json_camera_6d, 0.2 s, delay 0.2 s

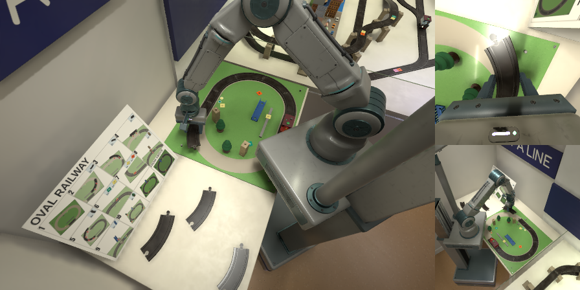R -100 -62 897, -1 50 86, -100 -9 4, 51. Base. Camera 1617, 2 -51 -86
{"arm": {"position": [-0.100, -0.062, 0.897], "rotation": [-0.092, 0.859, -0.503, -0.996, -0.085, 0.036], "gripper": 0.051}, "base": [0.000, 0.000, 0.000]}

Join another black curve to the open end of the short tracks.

{"arm": {"position": [-0.086, -0.094, 0.962], "rotation": [-0.021, 0.866, -0.500, -1.000, -0.026, -0.002], "gripper": 0.042}, "base": [0.000, 0.000, 0.000]}
